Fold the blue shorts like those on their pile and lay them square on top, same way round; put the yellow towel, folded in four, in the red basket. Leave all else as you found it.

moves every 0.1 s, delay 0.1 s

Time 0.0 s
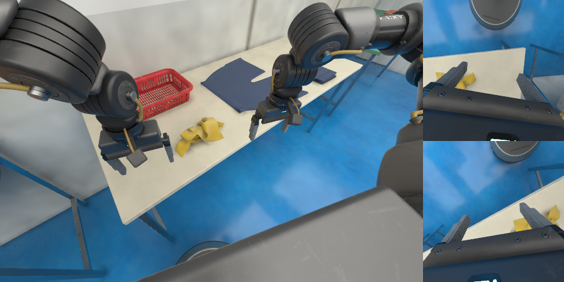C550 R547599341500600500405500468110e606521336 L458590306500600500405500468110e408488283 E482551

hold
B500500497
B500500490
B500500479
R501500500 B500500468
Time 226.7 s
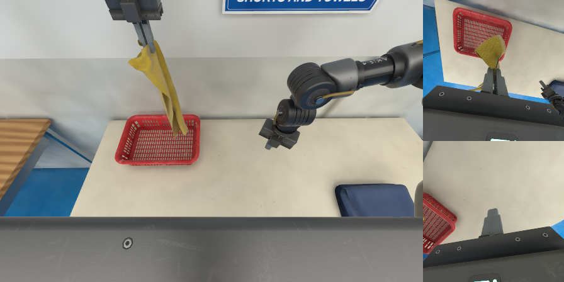C558 R554633329498600509587506452000e610539323 L456562366500600501600500502004e423487311 E500558

hold
hold
hold
hold
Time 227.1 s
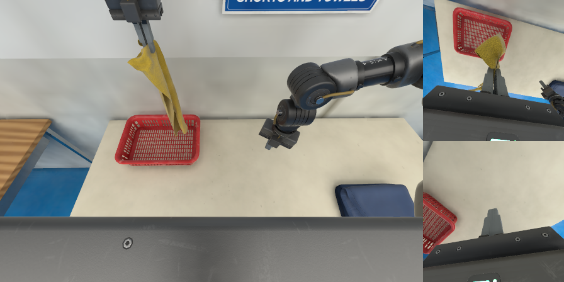C558 R554633329498600509587506452000e610539323 L456562366500600500600500502004e423487311 E500558

hold
hold
hold
hold
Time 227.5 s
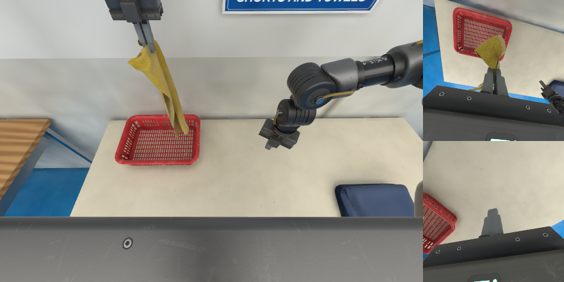C558 R554633329498600509587506452000e610539323 L456562366500600500600500502004e423487311 E500558

hold
hold
hold
hold
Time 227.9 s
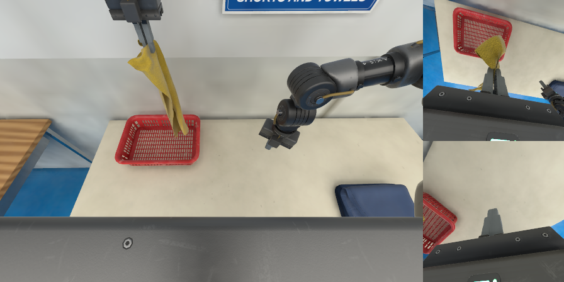C558 R554633329498600509587506452000e610539323 L456562366500600500600500502004e423487311 E500558

hold
hold
hold
hold
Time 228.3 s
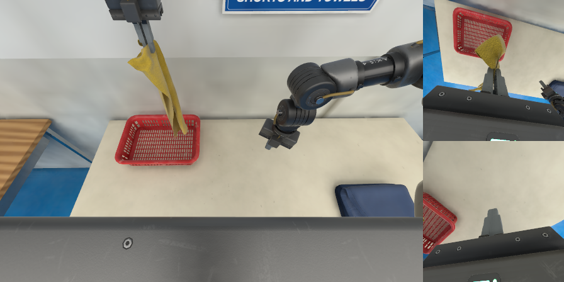C558 R554633329498600509587506452000e610539323 L456562366500600500600500502004e423487311 E500558

hold
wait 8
L502508500
L504516500
L505525500
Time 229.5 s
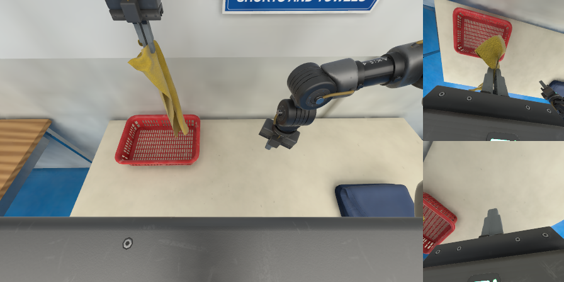C558 R554633329498600509587506452000e610539324 L456564367500600501600500502004e423489313 E500558

L504529500
L504532500
L502532500
L501531499
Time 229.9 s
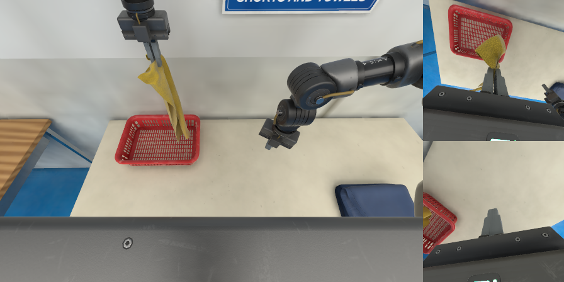C558 R554633329498600509587506452000e610539323 L458576366500600500600500502004e420496317 E500558

L500530499
L496529499
L491528500
L485527500
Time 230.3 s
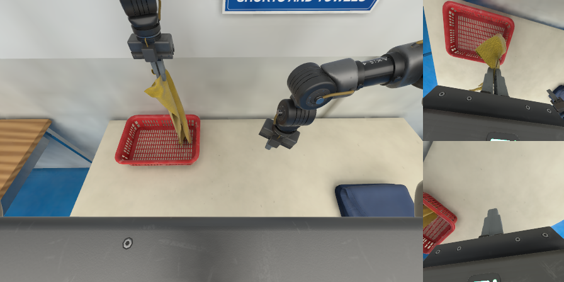C558 R554633329498600509587506452000e610539323 L457588366500600500600500501004e416503321 E500558

L480525500
L475524499
L473524499e481511500
L471524499e479514500
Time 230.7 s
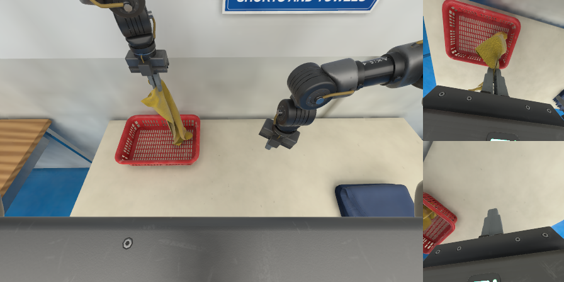C558 R554633329498600509587506452000e610539323 L449599366500600500600500502004e409508321 E500558

L472524500e477520501
L474524500e477522501
L475525500
L477525500
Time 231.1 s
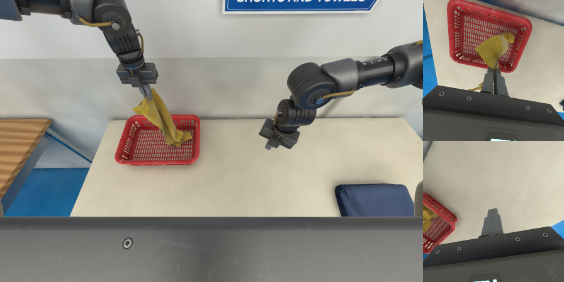C558 R554633329498600509587506452000e610539323 L438609366500600500600500501004e400516322 E500558

L478525499e483520499
L478524499e483522499
L478525499e484522499
L478525500
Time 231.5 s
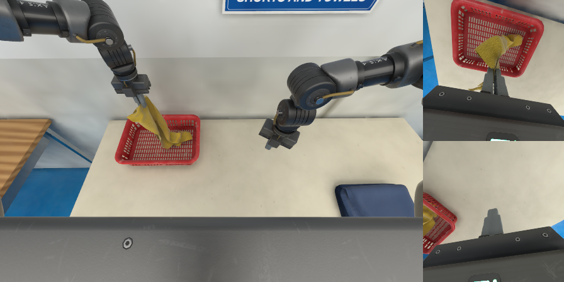C558 R554633329498600509587506452000e610539323 L428619366500600500600500502004e393525321 E500558

L478525500
L477525500e486522497
L478524500e485523496
L477523500
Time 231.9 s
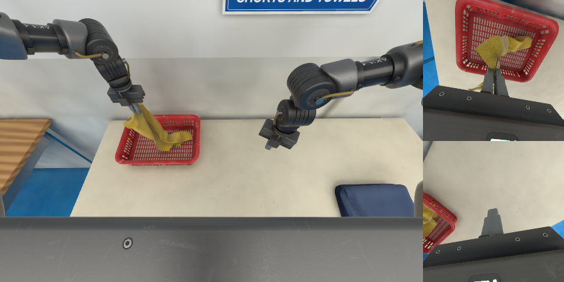C558 R554633329498600509587506452000e610539323 L419629366500600500600500502004e388533320 E500558

L476523499
L476522499
L475522499
L475521500
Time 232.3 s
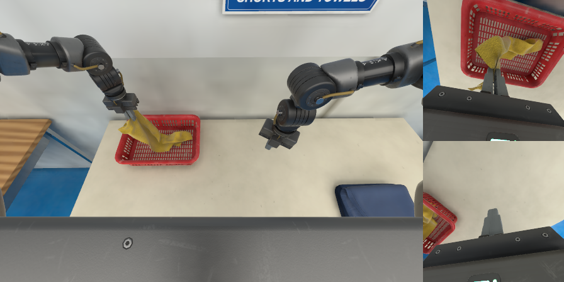C558 R554633329498600509587506452000e610539323 L410639366500600500600500502004e384540318 E500558

L475521500
L475520500e490520494
L476519500
L479516499
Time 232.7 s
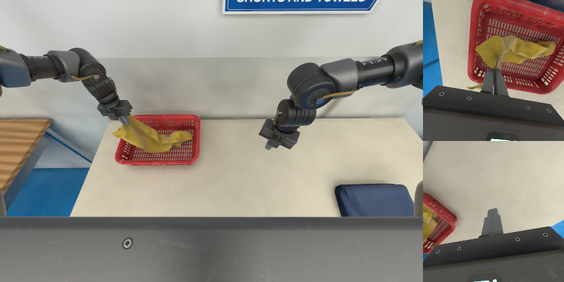C558 R554633329498600509587506452000e610539323 L399647366500600500600500502004e380547316 E500558

L484512500
L491506500
hold
hold
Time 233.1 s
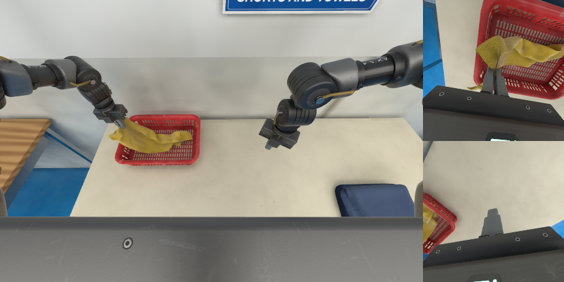C558 R554633329499600509587506452000e610539323 L394652366500600500600500502004e379549315 E500558

hold
hold
hold
hold
hold
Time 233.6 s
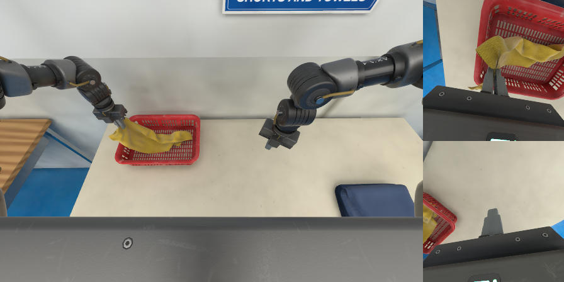C558 R554633329498600509587506452000e610539323 L394651366500600501600500502004e379549315 E500558

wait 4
L503491499500501500500
L507480497
L510469496500502500500
L510463496499502500500
